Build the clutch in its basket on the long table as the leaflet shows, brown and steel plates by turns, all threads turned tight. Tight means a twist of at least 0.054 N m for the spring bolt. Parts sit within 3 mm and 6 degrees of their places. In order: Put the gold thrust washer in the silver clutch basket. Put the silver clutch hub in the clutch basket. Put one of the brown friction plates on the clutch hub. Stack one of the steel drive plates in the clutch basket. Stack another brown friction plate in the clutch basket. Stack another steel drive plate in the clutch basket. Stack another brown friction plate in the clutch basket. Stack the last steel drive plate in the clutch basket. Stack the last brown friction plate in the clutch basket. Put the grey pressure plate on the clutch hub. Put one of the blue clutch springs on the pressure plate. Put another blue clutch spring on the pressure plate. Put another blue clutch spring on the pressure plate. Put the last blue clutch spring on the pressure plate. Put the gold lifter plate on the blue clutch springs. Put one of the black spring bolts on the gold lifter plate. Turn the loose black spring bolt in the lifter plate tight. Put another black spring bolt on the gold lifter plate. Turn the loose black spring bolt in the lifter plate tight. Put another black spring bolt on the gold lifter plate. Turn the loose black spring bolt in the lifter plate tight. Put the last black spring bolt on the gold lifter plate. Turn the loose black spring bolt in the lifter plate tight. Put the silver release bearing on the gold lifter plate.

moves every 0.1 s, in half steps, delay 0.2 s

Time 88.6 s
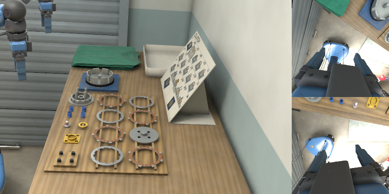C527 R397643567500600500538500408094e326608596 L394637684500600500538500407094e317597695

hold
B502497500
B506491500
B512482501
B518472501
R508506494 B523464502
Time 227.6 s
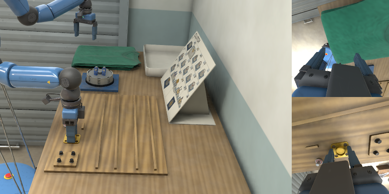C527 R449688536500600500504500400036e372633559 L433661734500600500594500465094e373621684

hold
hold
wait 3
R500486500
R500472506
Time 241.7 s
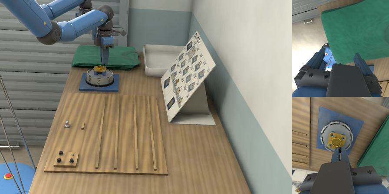C527 R465667665500600500452500587009e416613602 L433661733500600500594500465094e373621684

R502504500
R502508500
R502508500
R500508500
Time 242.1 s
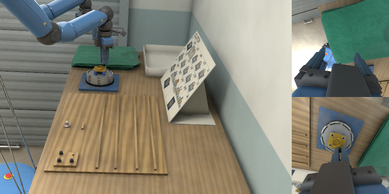C527 R465668665500600500452500588009e416613602 L433661734500600500594500465094e373621684

R500508500
R500510500
R500506500
R500504500
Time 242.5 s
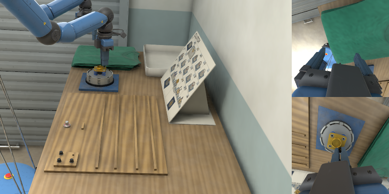C527 R465670665500600500452500588009e416613602 L433661734500600500594500465094e373621684

hold
hold
R500500500500546500500
R502500500500592500500
R500500500500608500500
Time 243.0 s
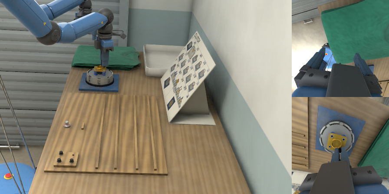C527 R465670665500600500465500594009e416613602 L433661734500600500594500465094e373621684

R500500500500608500500
R500500500500608500500
R500500500500610500500
R500500500500608500500
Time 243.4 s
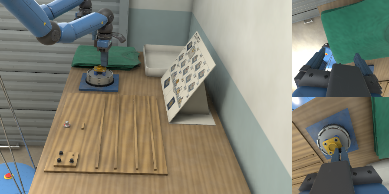C527 R465670665500600500535500594009e416613602 L433661734500600500594500465094e373621684

R500500500500608500500
R502500500500610500500
R502500500500610500500
R502500500500608500500
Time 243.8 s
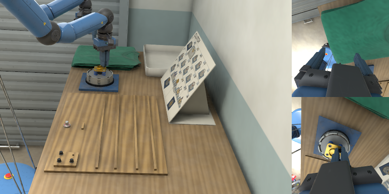C527 R465670665500600500597500526009e416613602 L433661734500600500594500465094e373621684

R502500500500608500500
R502500500500610500500
R502500500500610500500
R502500500500610498500
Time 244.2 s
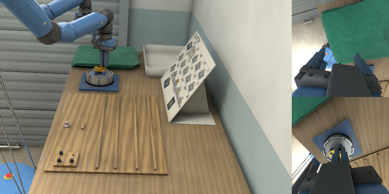C527 R465670665500600500584500446009e416613602 L433661734500600500594500465094e373621684

R502500500500608498500
R502500500500608500500
R502500500500610500500
R502500500500610498500
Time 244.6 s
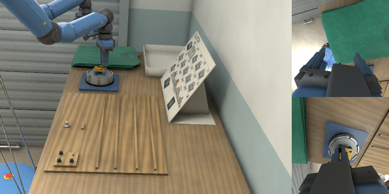C527 R465670665499600500516500401009e416613602 L433661734500600500594500465094e373621684

R502500500500608498500
R502500500500608498500
R502498500500610498500
R502498500500608498500
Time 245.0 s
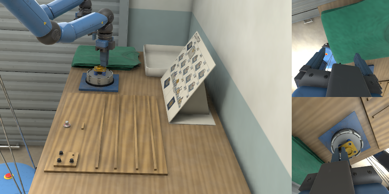C527 R465670665500600500437499422009e416613602 L433661734500600500594500465094e373621684

R502498500500608498500
R502498500500608498500
R502498500500602498500
R502498500500564500500
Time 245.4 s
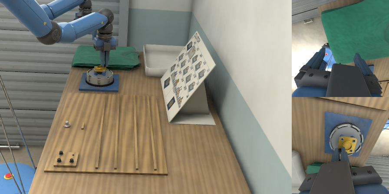C527 R465670665500600500400500494009e416613602 L433661734500600500594500465094e373621684

hold
hold
hold
R500498500500500498510
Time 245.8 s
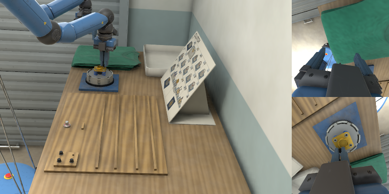C527 R465670665499600500403499522009e416613602 L433661734500600500594500465094e373621684

R500498500500500498507
hold
hold
hold
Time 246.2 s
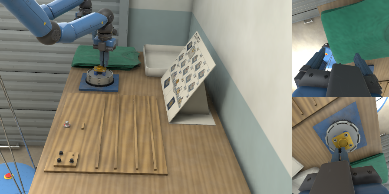C527 R465670665500600500403500523014e416613602 L433661734500600500594500465094e373621684

hold
R500500500500476500500
R500500500500432500500
R500500500500404500500
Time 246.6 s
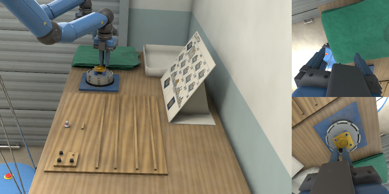C527 R465670665500600500400500508016e416613602 L433661734500600500594500465094e373621684

R500500498500396500500
R500500498500396500500
R500498500500396502500
R498498500500394502500
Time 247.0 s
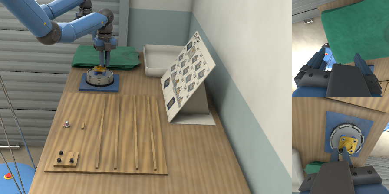C527 R465670665500600500424500435016e416613602 L433661734500600500594500465094e373621684

R498500500500394500500
R500500500500396500500
R500498500500396500500
R500498500500396500500
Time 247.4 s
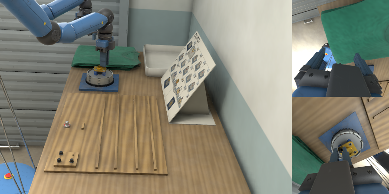C527 R465670665500600500485500401016e416613602 L433661734500600500594500465094e373621684

R500500500500396500500
R500500500500396500500
R500500500500396500500
R498498500500396500500
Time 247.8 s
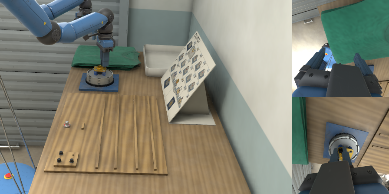C527 R465670665500600500569500427016e416613602 L433661734500600500594500465094e373621684

R498498500500394500500
R500500498500394500500
R500500498500396500500
R500500500500396500500
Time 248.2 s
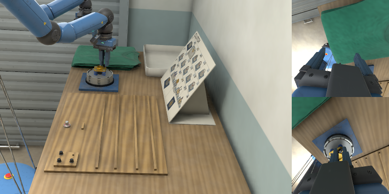C527 R465670665500600500600500499016e416613602 L433661734500600500594500465094e373621684

R500498500500394500500
R500498500500394500500
R500500500500396500500
R500500500500396500500
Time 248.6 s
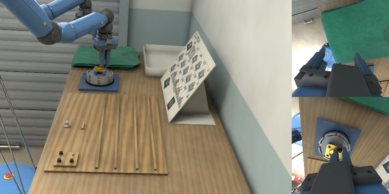C527 R465670665500600500576500565016e416613602 L433661734500600500594500465094e373621684

R500498500500396500500
R500498500500396500500
R498500500500396500500
R498500500500418500500
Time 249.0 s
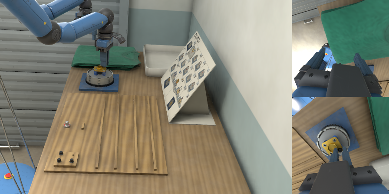C527 R465670665500600500497500600016e416613602 L433661734500600500594500465094e373621684

R500500500500462500500
hold
hold
R500498498500500500500
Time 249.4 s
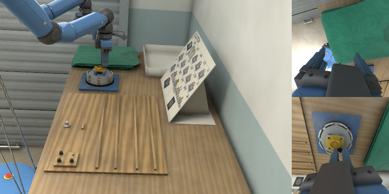C527 R465670665500600500471500596016e416613602 L433661734500600500594500465094e373621684

hold
hold
R498500500
hold
R498500500
R498500500
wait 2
R500498500500500500491
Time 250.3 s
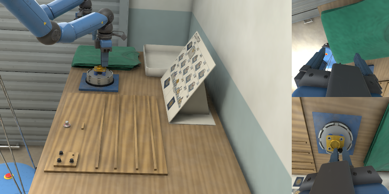C527 R465670665500600500470500596016e416613602 L433661734500600500594500465094e373621684

hold
hold
hold
R500500500500508500500
R500500500500546500497
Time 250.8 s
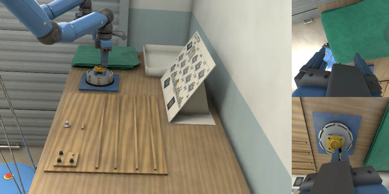C527 R465670665500600500470500596009e416613602 L433661734500600500594500465094e373621684

R500500500500588500497
R500500500500606498497
R500500500500608498497
R500500500500608500497
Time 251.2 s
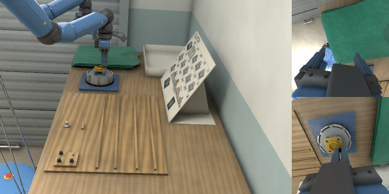C527 R465670665500600500516500599009e416613602 L433661734500600500594500465094e373621684

R500500500500608500497
R500500500500610500497
R500500500500610500497
R500500500500608500497
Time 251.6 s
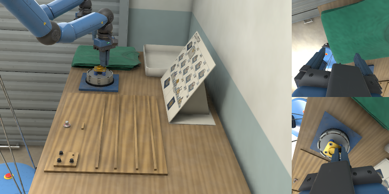C527 R465670665500600500584500555009e416613602 L433661734500600500594500465094e373621684

R500500500500608500497
R500500500500610500497
R500500500500610500497
R500500500500608500497
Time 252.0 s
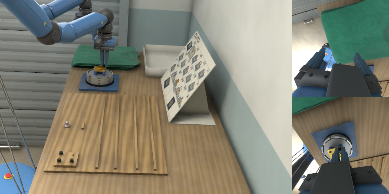C527 R465670665500600500597500474009e416613602 L433661734500600500594500465094e373621684

R500500500500608500497
R500500500500608500497
R500500500500610500497
R498500500500610500497
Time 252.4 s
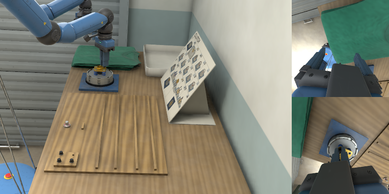C527 R465670665500600500537500407009e416613602 L433661734500600500594500465094e373621684

R498500500500608500500
R500500500500608500500
R500500500500610500500
R500500500500610500497
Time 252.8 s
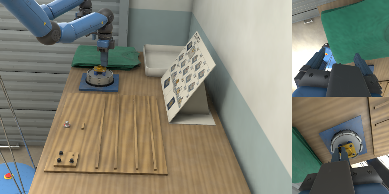C527 R465670665500600500465500406009e416613602 L433661734500600500594500465094e373621684

R500500500500608500497
R500500500500608500497
R500500500500610500497
R498500500500610498500
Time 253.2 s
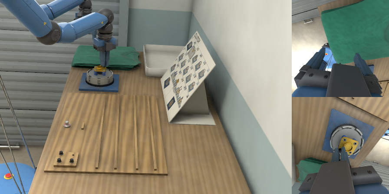C527 R465670665500600500404500473009e416613602 L433661734500600500594500465094e373621684

R498500500500600498500
R500500500500562500500
hold
hold
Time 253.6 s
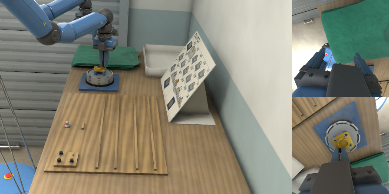C527 R465670665500600500407500538009e416613602 L433661734500600500594500465094e373621684

R500500500500500500497
R500500500500500500506
hold
hold
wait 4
